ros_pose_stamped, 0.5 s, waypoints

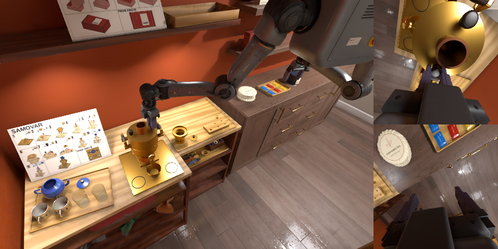R 367 -270 1108, 16 -1 -99, -7 -100 0, 94. L 218 711 1028, 1 -1 -100, 89 45 1, 23. Base. Camera -565 763 1732, 71 -22 -67, -28 -96 3
right_pose: {position: {x: 0.3671, y: -0.2697, z: 1.1080}, orientation: {x: 0.996, y: -0.033, z: 0.079, w: 0.001}}
right_gripper: {position: 0.0940}
left_pose: {position: {x: 0.2181, y: 0.7106, z: 1.0283}, orientation: {x: 0.526, y: 0.851, z: 0.000, w: 0.008}}
left_gripper: {position: 0.0234}
base: {forward: 0.0000, left: 0.0000, turn_left: 0.000}

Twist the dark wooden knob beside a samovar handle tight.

right_pose: {position: {x: 0.3674, y: -0.2699, z: 1.1081}, orientation: {x: 0.996, y: -0.033, z: 0.079, w: 0.001}}
left_pose: {position: {x: 0.2190, y: 0.7104, z: 1.0281}, orientation: {x: 0.714, y: 0.700, z: -0.004, w: 0.007}}
left_gripper: {position: 0.0130}
base: {forward: 0.0000, left: -0.0001, turn_left: 0.000}
